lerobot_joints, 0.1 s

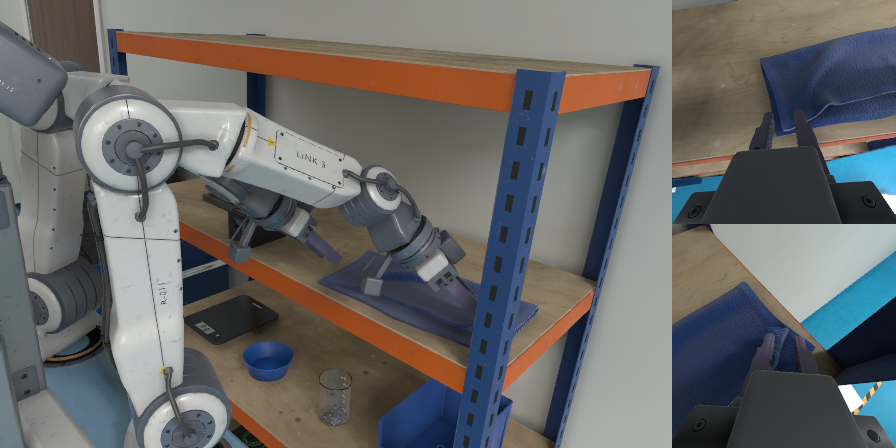R joints 19 -12 126 -40 28 54, 642 -390 42, 52 -50 -69, -69 -72 0, 24. L joints -66 2 109 -52 56 88, 591 -129 59, 73 -4 -68, -6 -100 0, 24. Torso joints 791. Camera 22 -665 410, 69 63 -36, 69 -72 5
{"right_j1.pos": 19.4, "right_j2.pos": -11.6, "right_j3.pos": 126.0, "right_j4.pos": -40.4, "right_j5.pos": 27.7, "right_j6.pos": 54.3, "right_grip.pos": 30, "left_j1.pos": -66.3, "left_j2.pos": 2.0, "left_j3.pos": 109.0, "left_j4.pos": -51.6, "left_j5.pos": 56.5, "left_j6.pos": 88.1, "left_grip.pos": 30, "t1.pos": 790.8}

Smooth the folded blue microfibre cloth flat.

{"right_j1.pos": 17.4, "right_j2.pos": -15.9, "right_j3.pos": 124.1, "right_j4.pos": -34.9, "right_j5.pos": 34.1, "right_j6.pos": 49.0, "right_grip.pos": 30, "left_j1.pos": -67.3, "left_j2.pos": 1.3, "left_j3.pos": 107.2, "left_j4.pos": -50.4, "left_j5.pos": 58.7, "left_j6.pos": 86.5, "left_grip.pos": 30, "t1.pos": 790.8}
